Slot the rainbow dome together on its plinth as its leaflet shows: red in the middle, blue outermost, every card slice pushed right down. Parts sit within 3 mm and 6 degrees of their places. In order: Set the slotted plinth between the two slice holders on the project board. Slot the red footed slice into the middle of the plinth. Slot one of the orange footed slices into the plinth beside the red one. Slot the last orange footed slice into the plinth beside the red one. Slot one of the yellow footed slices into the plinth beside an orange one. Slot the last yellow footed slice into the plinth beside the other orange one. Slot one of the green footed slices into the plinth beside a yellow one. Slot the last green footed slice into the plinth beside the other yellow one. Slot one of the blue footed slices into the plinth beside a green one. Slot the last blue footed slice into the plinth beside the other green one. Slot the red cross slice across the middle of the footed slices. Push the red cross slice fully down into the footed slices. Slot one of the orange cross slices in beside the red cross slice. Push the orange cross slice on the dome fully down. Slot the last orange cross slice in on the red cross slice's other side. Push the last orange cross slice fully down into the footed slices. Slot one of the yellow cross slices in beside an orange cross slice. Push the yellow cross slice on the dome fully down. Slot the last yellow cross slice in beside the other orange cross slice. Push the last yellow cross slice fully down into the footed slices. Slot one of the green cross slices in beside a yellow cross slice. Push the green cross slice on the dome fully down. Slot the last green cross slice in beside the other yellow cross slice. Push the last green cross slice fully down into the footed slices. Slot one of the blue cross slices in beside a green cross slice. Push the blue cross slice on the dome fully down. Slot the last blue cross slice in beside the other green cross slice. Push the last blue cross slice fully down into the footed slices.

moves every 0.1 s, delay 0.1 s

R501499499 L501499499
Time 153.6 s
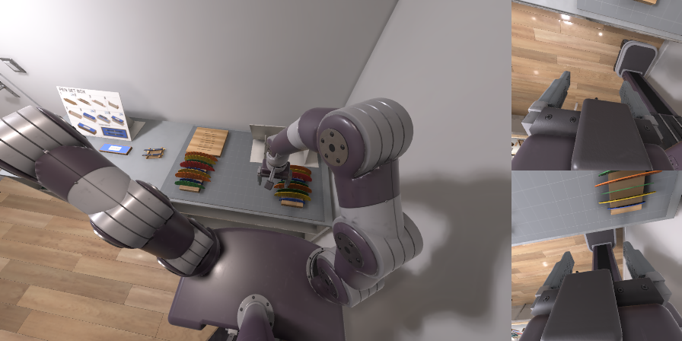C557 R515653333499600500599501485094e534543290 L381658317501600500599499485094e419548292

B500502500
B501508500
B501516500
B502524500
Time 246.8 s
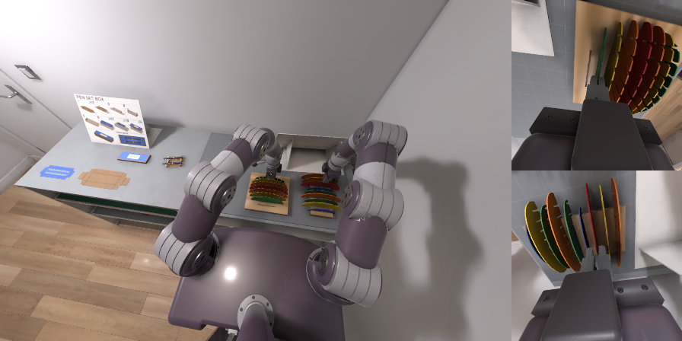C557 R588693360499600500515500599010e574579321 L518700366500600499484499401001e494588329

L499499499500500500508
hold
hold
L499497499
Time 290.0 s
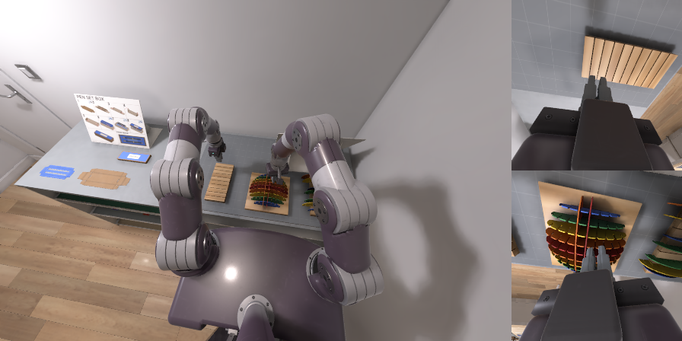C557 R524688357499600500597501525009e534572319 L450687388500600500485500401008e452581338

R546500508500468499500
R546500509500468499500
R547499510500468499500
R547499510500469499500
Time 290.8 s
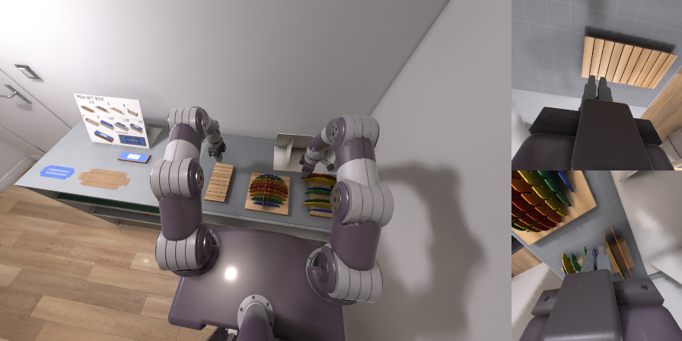C557 R564688366499600500539500592009e559576323 L450687388500600500485500401008e452581338

R551512510501485499500
R542512508501492499500
R532510506501497499500
R519506504
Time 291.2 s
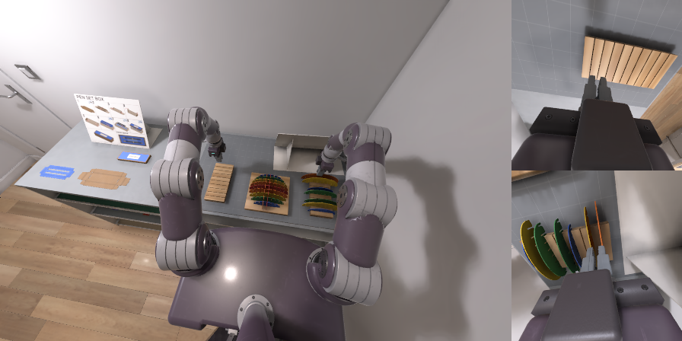C557 R584693370499600500516500599009e570584324 L450687388500600500485500401008e452581338

R509503502
R503500500
R501499500
hold
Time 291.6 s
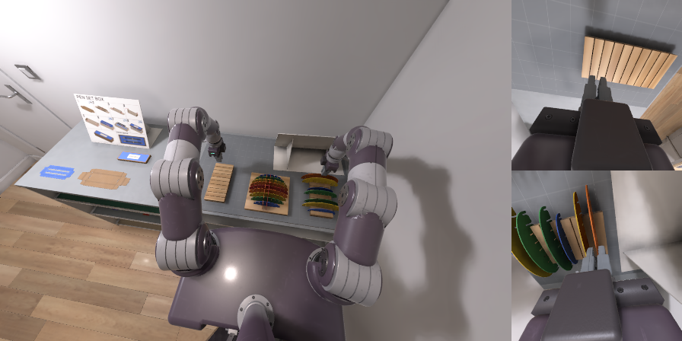C557 R590695371500600500515500599009e574587324 L450687388500600500485500401008e452581338

hold
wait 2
R499499499
hold
R499499499
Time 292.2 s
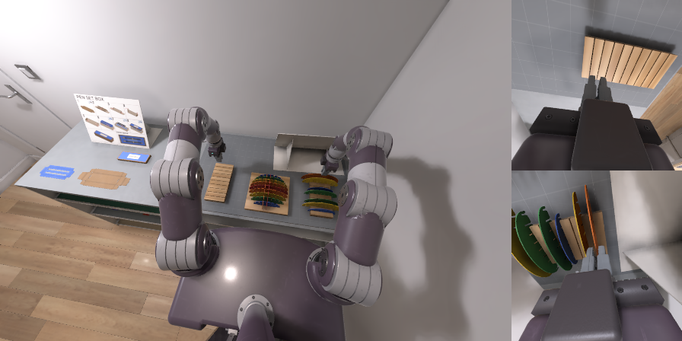C557 R590695371500600501515499599009e573587324 L450687388500600500485500401008e452581338

hold
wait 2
R499504499
R499508498
R499508498
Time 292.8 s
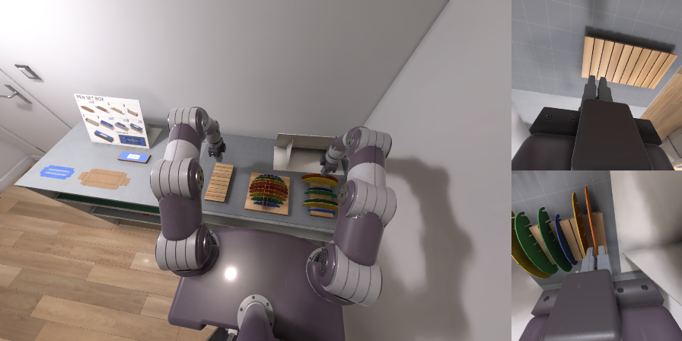C557 R589696372500600501515499599009e573588325 L450687388500600500485500401008e452581338

R499505499
R500502499
R500500499
hold
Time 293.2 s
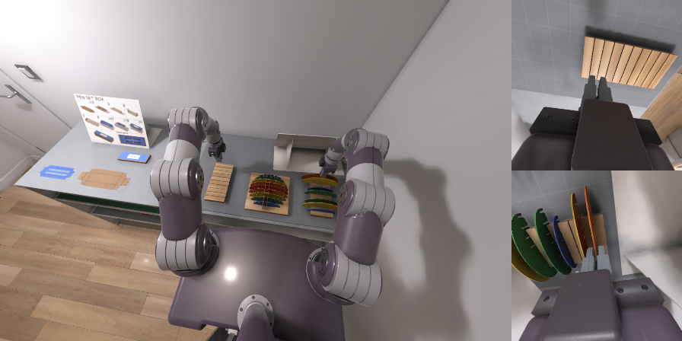C557 R589698371500600500515499599009e573590325 L450687388500600500485500401008e452581338

hold
R500499499500500500491
hold
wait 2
R500495498
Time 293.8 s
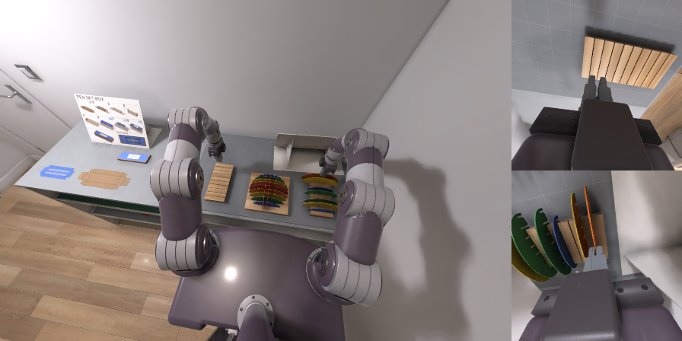C557 R589698372500600500515500599001e573590325 L450687388500600500485500401008e452581338

R500487498
R497475499
R492462500
R484455499500502500500
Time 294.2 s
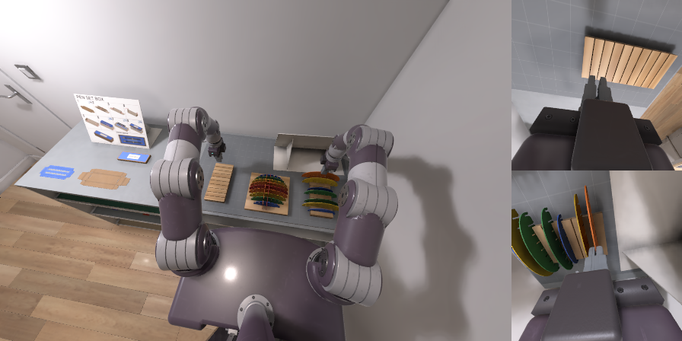C557 R588691371500600501515499599001e573586324 L450687388500600500485500401008e452581338

R475454498500507500500
R466464494499515500500
R459478489499523500500
R457491486499528501500
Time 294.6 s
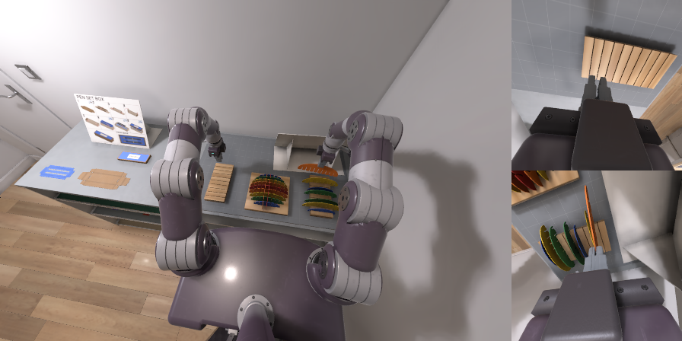C557 R577675370501600501531499595001e566572320 L450687388500600500485500401008e452581338

R457497485500530501500
R457499484500531501500
R456499484500531501500
R456499484500531501500
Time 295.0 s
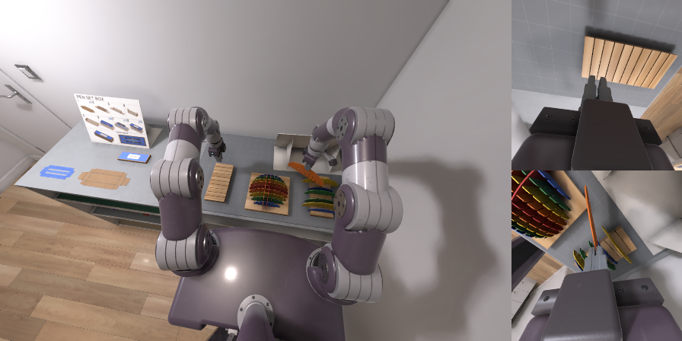C557 R559673364500600501568499573001e556565317 L450687388500600500485500401008e452581338

R457499484499531500500
R457499484499531501500
R457500484500531501500
R457500485500531501500
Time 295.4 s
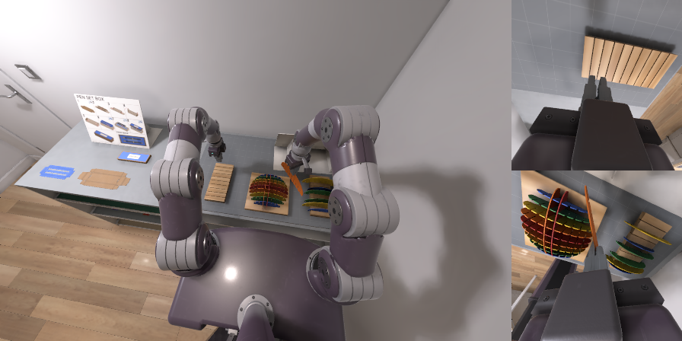C557 R541673358500600500593500536001e546562314 L450687388500600500485500401008e452581338

R458500485500531501500
R462501486500528501500
R470502488500522501500
R480503491500515501500
